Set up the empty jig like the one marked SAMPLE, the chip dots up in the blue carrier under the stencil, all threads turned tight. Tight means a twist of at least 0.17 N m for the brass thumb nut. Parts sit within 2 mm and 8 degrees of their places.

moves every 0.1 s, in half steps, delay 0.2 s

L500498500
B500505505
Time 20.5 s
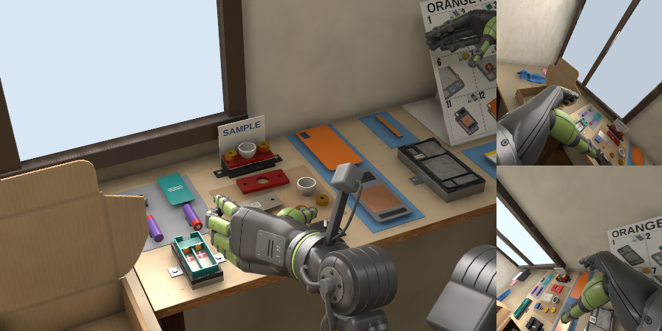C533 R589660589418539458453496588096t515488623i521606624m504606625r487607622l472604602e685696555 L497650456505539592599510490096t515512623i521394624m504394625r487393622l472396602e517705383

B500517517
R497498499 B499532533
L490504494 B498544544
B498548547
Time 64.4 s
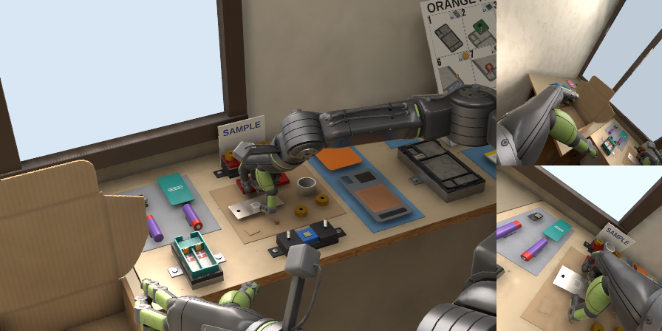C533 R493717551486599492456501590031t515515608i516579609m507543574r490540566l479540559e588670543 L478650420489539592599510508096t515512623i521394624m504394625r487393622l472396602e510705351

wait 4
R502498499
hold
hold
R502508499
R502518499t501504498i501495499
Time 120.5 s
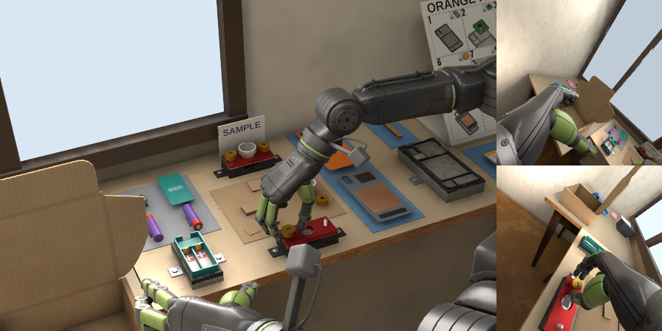C533 R507709522499600498414498449029t515524625i524569625m506569625r490540566l478539560e599667550 L478650420489539591599510508096t515512623i521394624m504394625r487393622l472396602e510705351

R502500499501390502500
R504498499499396503500t500506500i500495500m500494500
R502498499500418500500t500502499i499500500m500499499e420472426
R502498499503452501500t500507498i499499500m500498499r500500499l501500499 Le501502502
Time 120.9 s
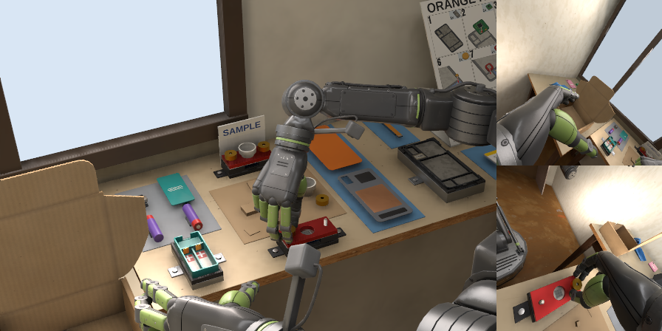C533 R507709522499600498472497404022t516527625i524565625m506564626r490540566l478539560e582670538 L478650420489539591599510508096t515512623i521394624m504394625r487393622l472396602e511705351

R501496502503502501500t500514496i499496499m500496498r500500497l501500497
R501498502502548499500t500519494i499493497m499494497
R503500501502584499500i500494498r500500497l501500497
R502498499502602499500t502518495m500494498r500500497
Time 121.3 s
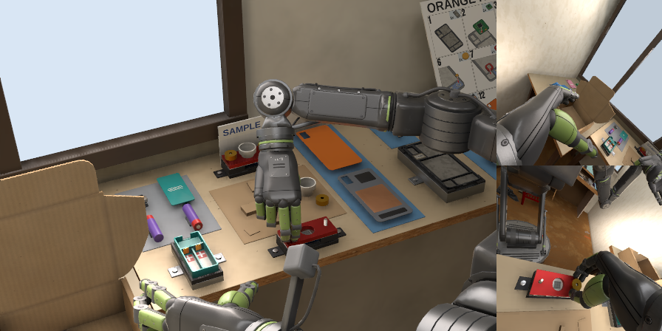C533 R507710522499600497492497400018t516528624i523562625m506562624r490540564l479539558e580667537 L477650420489539592599510508096t515512623i521394624m504394625r487393622l472396602e511705351

R502498499500606500500i499494499m500493498r500500497l500500498
R502498499500602500500r500500497l500500498e576480543
R502498499501592502500r500500497l500500498
R502498499501582502500
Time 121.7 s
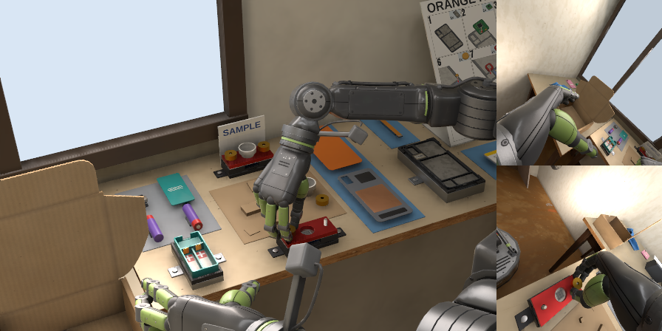C533 R507709522500600498428498431017t515530624i523562625m506562624r490540560l479539555e598667549 L478650420489539592599510508096t515512623i521394624m504394625r487393622l472396602e511705351

R502498499500578500500i499494498r500501498l500501498e517452507
R502498499500578500500e504444499
R503498501500578500500
R503498501502580499500t504517495r499501499l500501499
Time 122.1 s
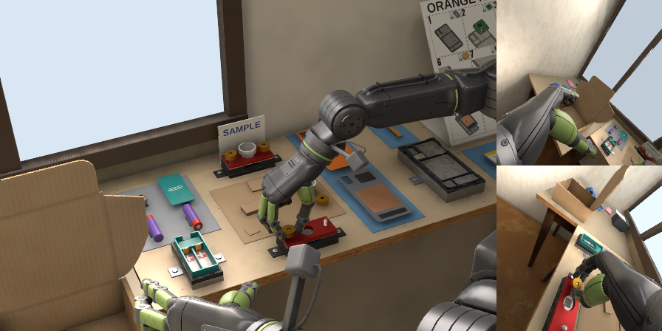C533 R507709522499600497401499484017t515530624i523562625m506562625r491541558l479540552e604658552 L478650420489539592599510508096t515512623i521394624m504394625r487393622l472396602e511705351

R503498501502588499500e461470478
R501498502502596499500
R501498502502602499500t503515495r500502499l500501499e433474458
R501498502502608499500
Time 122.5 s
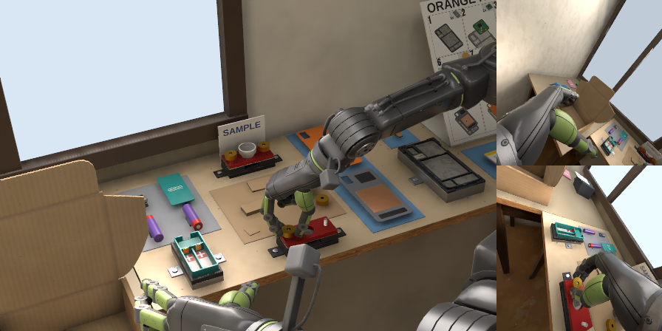C533 R507710522499600497410500544017t516531624i523563625m506563625r490541557l478541551e597652548 L478650420489539592599510508096t515512623i521394624m504394625r487393622l472396602e511705351

R503498501502612499500
R503498503501606497500t502511497i499495498m500494498e424506439
R503498503501586497500t500503499i500498499m500498499
R503498501503556497500t500499500i500501500m500501500r500499500
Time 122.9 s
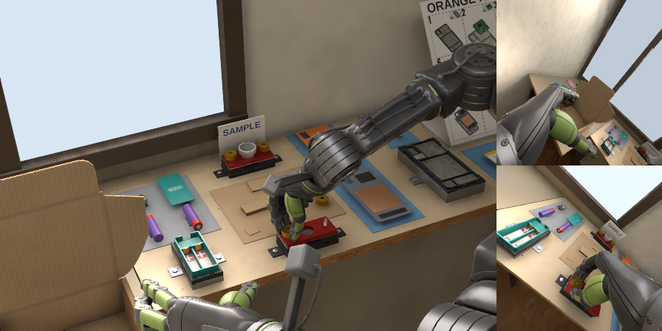C533 R507710521498600497459502591017t516531624i523563625m506562625r490543556l478542551e585651540 L478650420489539592599510508096t515512623i521394624m504394625r487393622l472396602e511705351

R503498501502508499500t500497500i500503500m500504500
R503498501500462500500t500496500i500505500m500505500
R503498503500422500500e550508548
R503498501500400500500r500499502l500499501
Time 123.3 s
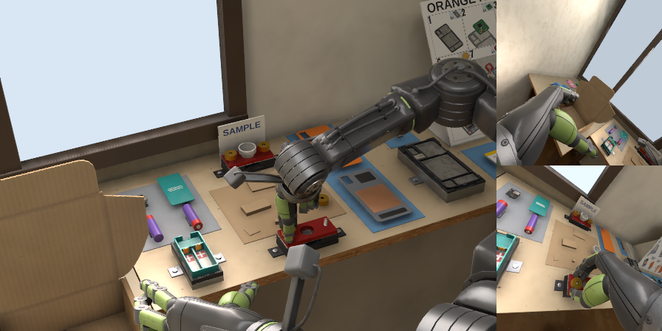C533 R507710521498600498493502600022t516528624i523565625m506565625r490542556l478542550e579652535 L478650420489539592599510508096t515512623i521394624m504394625r487393622l472396602e511705351

R503498501500390500500t499499500m500501500r500498506l501498505
R500498500501390502500t499499500l500498504
R500498500501394502500l501498504e569512542
R500498500501398502500m500501501r500500502l501499504
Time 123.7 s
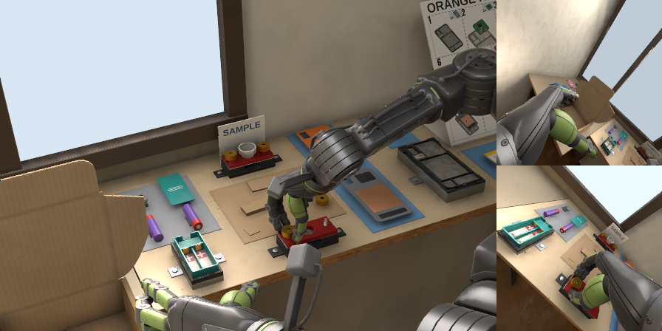C533 R507710522500600497428501570028t516525624i524568625m506568625r490540560l478540554e594655547 L478650420489539592599510508096t515512623i521394624m504394625r487393622l472396602e510705351

R500498500499408503500r500500502l501500504
R501500502498416501500r500500502
R501498502498422501500i500501501r500500502
R501496502501422502500r500500502l500500501
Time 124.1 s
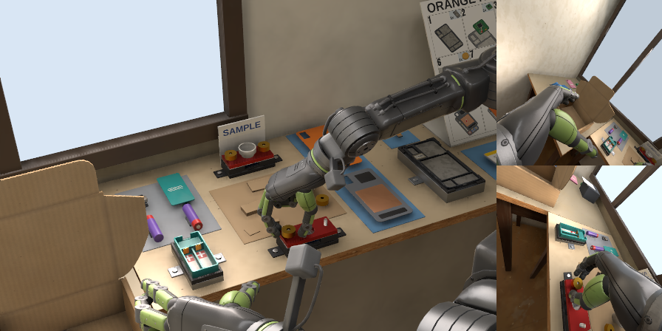C533 R507710521499600498400499505029t515525624i524568625m506569626r490540563l479539558e603659552 L478650420489539592599510508096t515512623i521394624m504394625r487393622l472396602e511705351

R501498502501422502500r500500502
R500498500500416500500e462558481
R502500499500406500500
R502502499500396500500t500505500i500494500m500494500
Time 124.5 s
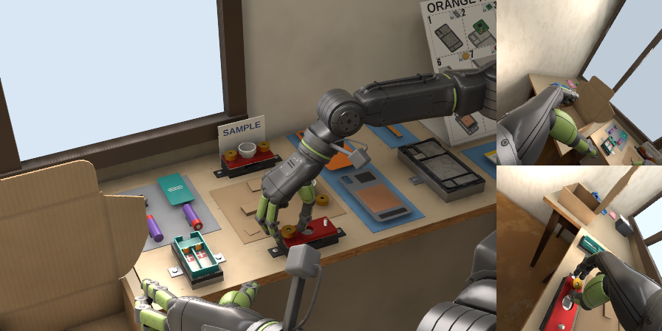C533 R507709522499600498413498451030t515525624i524570626m506569626r490540566l479539560e600668550 L478650420489539592599510508096t515512623i521394624m504394625r487393622l472396602e511705351

R502498499501392502500
R502498499501398502500i500493499m500494499
R503498501501416502500i500498499m500499499
R502498499500448500500t500508498i500497499m500498499r500500498l500500498e446472447
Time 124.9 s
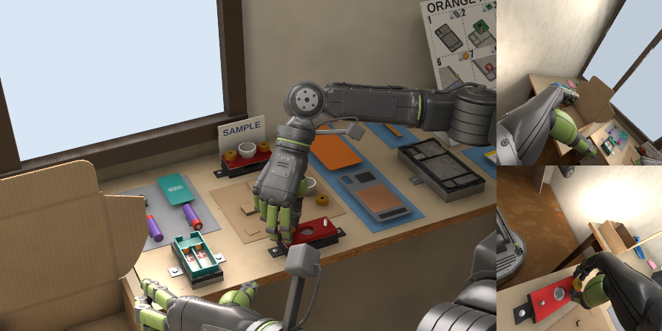C533 R507710522499600498461498408023t516527624i524565626m506565626r490540566l479539560e587671542 L478650420489539591599510508096t515512623i521394624m504394625r487393622l472396602e511705351

R503496501502496499500t500515496i499495499m500496498r500500497
R501496502502542499500t500518494i499494498m500494497r500500497l501500497
R502498499502580499500t500518495i499493498m500493498r500500497
R502498499502602499500t500514496i499495498m500495498r500500497l501501498
